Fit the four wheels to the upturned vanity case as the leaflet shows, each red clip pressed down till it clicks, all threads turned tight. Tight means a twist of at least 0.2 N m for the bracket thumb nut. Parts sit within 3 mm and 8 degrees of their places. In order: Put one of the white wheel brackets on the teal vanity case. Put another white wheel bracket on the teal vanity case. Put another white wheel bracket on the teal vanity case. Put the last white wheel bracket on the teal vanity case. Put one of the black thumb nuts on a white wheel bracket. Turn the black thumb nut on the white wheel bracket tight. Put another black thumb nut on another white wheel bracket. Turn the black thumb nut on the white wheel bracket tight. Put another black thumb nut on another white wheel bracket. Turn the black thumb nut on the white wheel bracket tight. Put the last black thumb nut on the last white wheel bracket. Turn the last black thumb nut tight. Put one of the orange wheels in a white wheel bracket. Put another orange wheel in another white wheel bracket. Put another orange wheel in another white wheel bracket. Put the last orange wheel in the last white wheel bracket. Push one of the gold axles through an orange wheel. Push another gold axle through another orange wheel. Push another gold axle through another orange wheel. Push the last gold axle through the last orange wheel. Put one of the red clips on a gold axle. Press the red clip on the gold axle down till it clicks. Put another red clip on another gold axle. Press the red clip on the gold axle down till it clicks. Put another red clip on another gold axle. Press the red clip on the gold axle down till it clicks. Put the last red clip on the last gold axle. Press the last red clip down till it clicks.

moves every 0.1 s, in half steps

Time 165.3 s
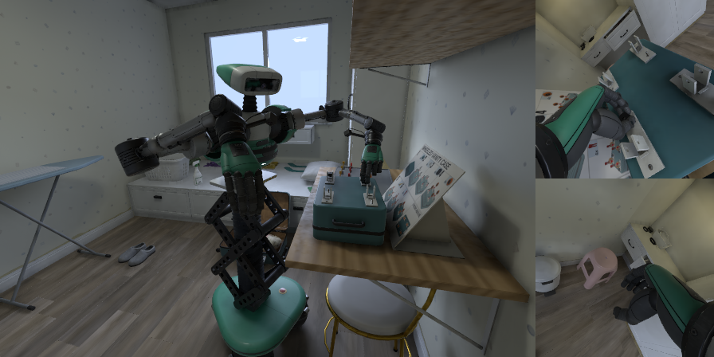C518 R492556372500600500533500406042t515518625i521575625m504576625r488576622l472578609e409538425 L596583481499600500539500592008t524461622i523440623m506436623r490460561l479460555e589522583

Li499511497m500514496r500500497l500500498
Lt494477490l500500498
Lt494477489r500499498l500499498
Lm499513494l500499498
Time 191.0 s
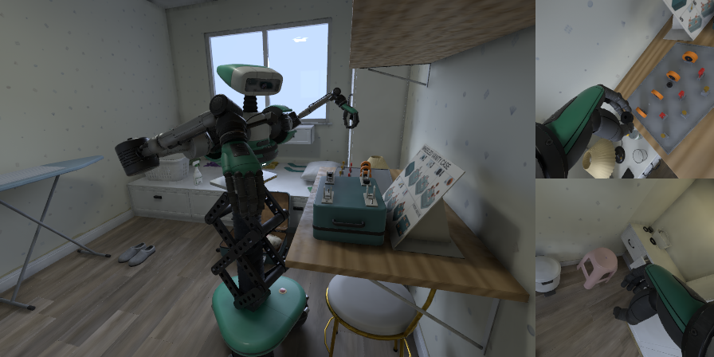C518 R492557372500600500533500406042t515518625i521575625m504576625r488576622l472578609e409538425 L630549641500600500421500562017t515469624i524437626m506437625r490458556l478458551e539538643

L498478499
hold
L500500500
hold
B500500499
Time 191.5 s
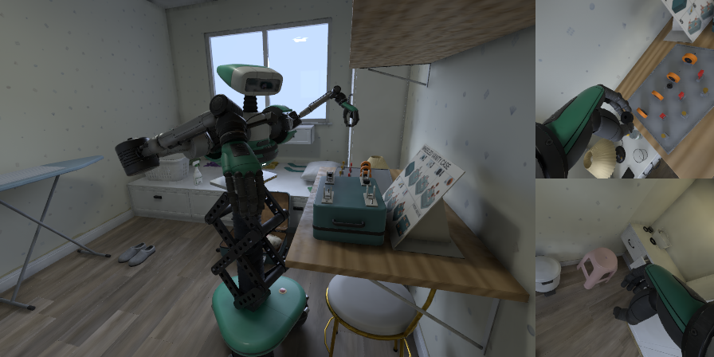C518 R492557372500600500533500406042t515518625i521575625m504576625r488576622l472578609e409538425 L630547641499600500421499562017t515469624i524437626m506437625r490458556l478458551e541537643

B501498492
B504494480
B507489465
B509484452
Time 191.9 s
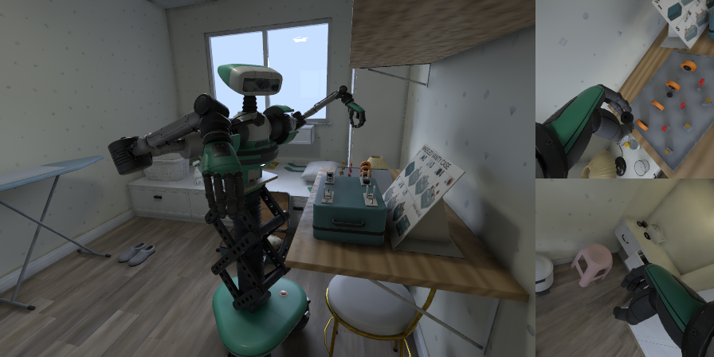C518 R483556370500600500528500404042t515518625i521575625m504576625r488576622l472578609e403538426 L636547630500600500425500566017t515469624i524437626m506437625r490458556l478458551e547537636

B510480441
Lt500487496i498508497m501505498r500499500 B511478434
B512477429
B512477428
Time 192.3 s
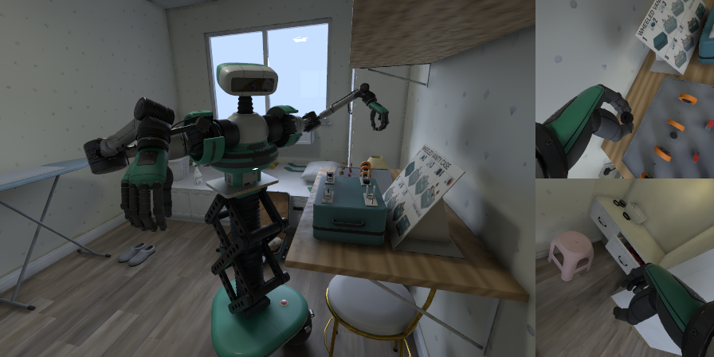C518 R444557360500600500506500400042t515518625i521575625m504576625r488576622l472578609e381538432 L651547580500600501442499581018t514469624i524437625m507436625r490457556l478458551e563537610

B511478429
B511479434
B510482442
B508485453
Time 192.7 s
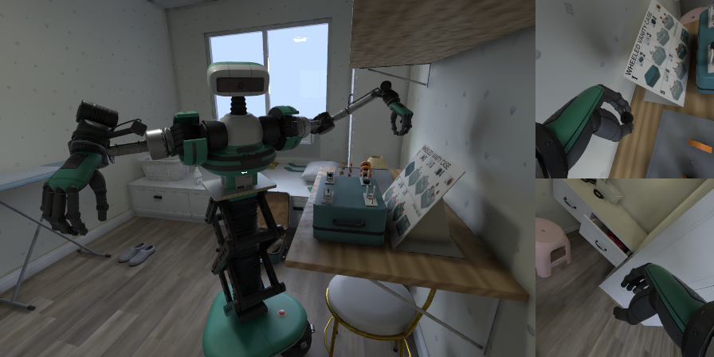C518 R413557360500600500489500401042t515518625i521575625m504576625r488576622l472578609e362538444 L655547541500600501457499590018t514469624i524437625m507436625r490457556l478458551e575537582

B506489466
B504494480
hold
hold
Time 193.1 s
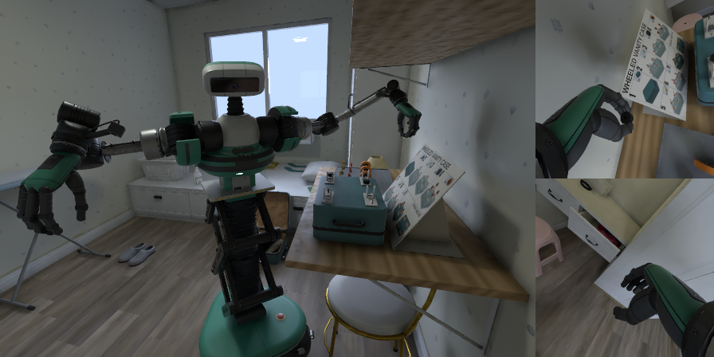C518 R401557361500600500482500402042t515518625i521575625m504576625r488576622l472578609e355538449 L654547525500600501463499593018t514469624i524437625m507436625r490457556l478458551e578537571

hold
Lt502487496i499507498
hold
hold
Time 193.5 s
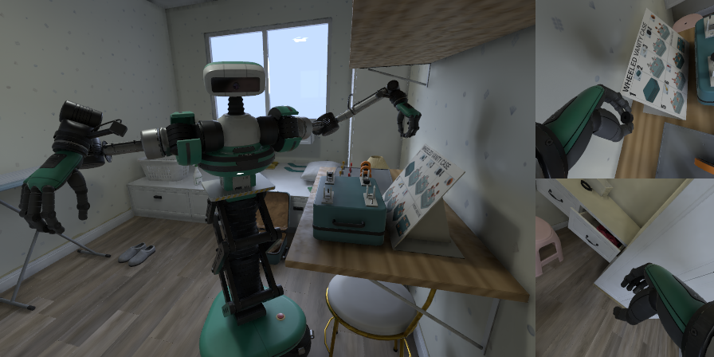C518 R401557361500600500482500402042t515518625i521575625m504576625r488576622l472578609e355538448 L655547526500600501463499593018t515469624i524437625m507436625r490457556l478458551e578537572

hold
hold
L485502481500502500500
L468504458500506500500
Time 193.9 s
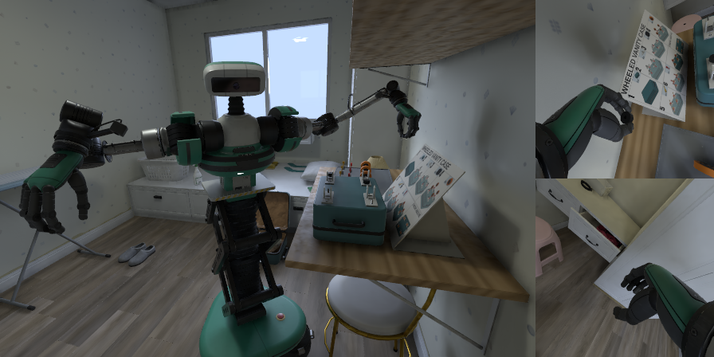C518 R402556361500600500482500402042t515518625i521575625m504576625r488576622l472578609e355538448 L653547523500600501464499593018t515469624i524437625m507436625r490457556l478458551e578537572

L452506437500514500500
L443508425500522500500
L439512419500530500500
L438512418499534502500
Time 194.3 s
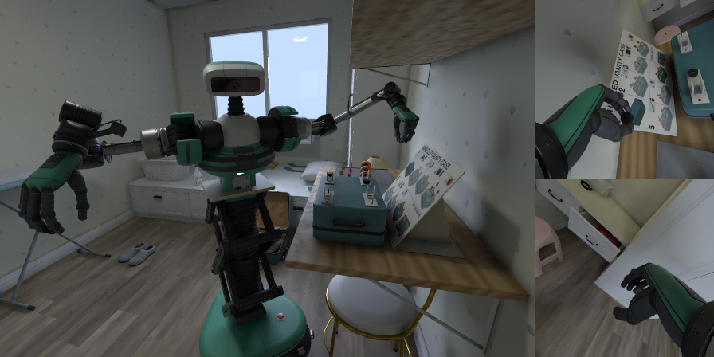C518 R401557361500600500482500402042t515518625i521575625m504576625r488576622l472578609e355538448 L640549507500600501481499598018t515469624i524437625m507436625r490457556l478458551e577538573

L436512417499536502500
L437514415499536502500
L439514416499536502500t503487496
L439514416499536502500e524502472
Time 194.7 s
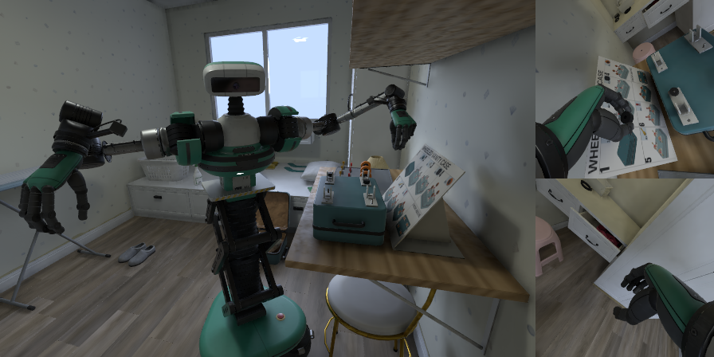C518 R401557361500600500482500402042t515518625i521575625m504576625r488576622l472578609e355538448 L626552488500600501508499600018t516469624i524437625m507436625r490457556l478458551e580537570

L438514418497536501500
L438514418498536499500
L438518418500536500500
L438518418499536502500
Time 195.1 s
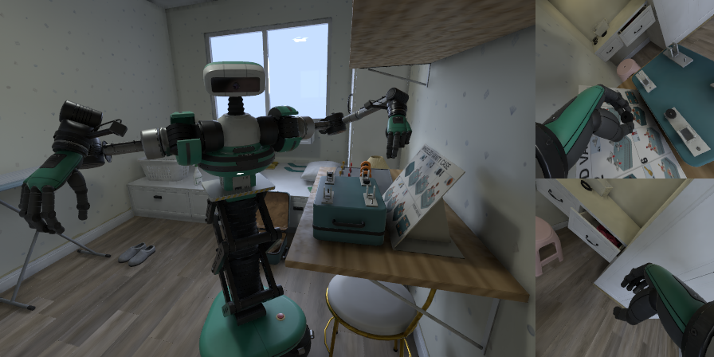C518 R401557361500600500482500402042t515518625i521575625m504576625r488576622l472578609e355538448 L613556470500600501535499594018t516469624i524437625m507436625r490457556l478458551e585536562

L439518419499536502500
L439522419499536502500
L440524417497536501500
L439526419497536501500
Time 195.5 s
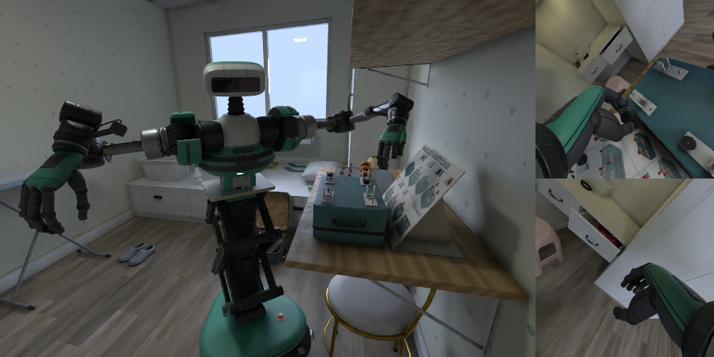C518 R402557361500600500482500402042t515518625i521575625m504576625r488576622l472578609e355538448 L601560455500600501557500582018t516469624i524437625m507436625r490457556l478458551e592533550

L440530422500534500500
L442534423500534500500
L444540426497530501500
L450546436497524501500t500487497m499505499
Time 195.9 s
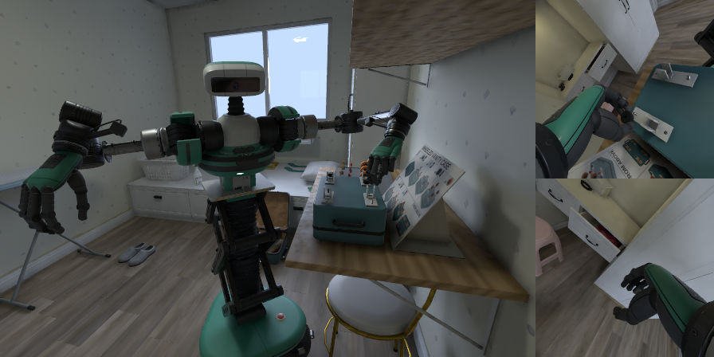C518 R402557361500600500482500402042t515518625i521575625m504576625r488576622l472578609e355538448 L587569436500600500577500564018t516469624i524437625m507436625r490457556l478458551e596532533

L467546457499514502500e505498457
L483540477500506500500
L495522493
hold
